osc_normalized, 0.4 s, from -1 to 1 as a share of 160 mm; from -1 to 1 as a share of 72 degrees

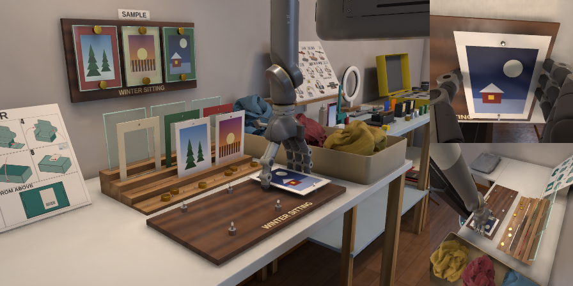R 361 -287 45, 0 -2 -100, -28 -96 2, 136, tips 0 -81 176, 30 78 178, 0 78 178, -30 78 179. Camera 16 666 401, 50 -83 -25, -86 -51 -3

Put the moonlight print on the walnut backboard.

[0.001, -0.002, -0.013, 0.000, 0.000, 0.000, -0.59, 0.000, -0.039, -0.012, 0.000, 0.021, -0.006, 0.000, 0.021, -0.006, 0.000, 0.029, -0.008]
